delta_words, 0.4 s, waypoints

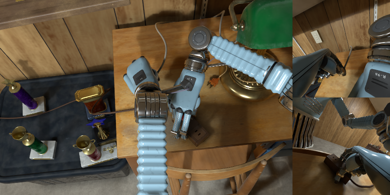R 63 774 301, 9 98 -20, -47 -14 -87, 62, tips 16 48 128, 26 127 128, 7 125 127, -10 62 62, -21 61 54. L -34 712 433, 33 93 18, 47 0 -88, 0, tips 18 -77 126, 17 -101 128, 6 -65 80, -10 -65 57, -22 -62 51. Camera 794, -7 89 45, 100 8 0

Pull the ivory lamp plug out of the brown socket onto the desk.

R right 3 down 2 near 3 tipaway 4 tipleft 5 close 2t500502500i500499500m500500500r500499500l501500500 L right 1 away 1 tipaway 0t500480491i504525491m501502497r500500500l500500500
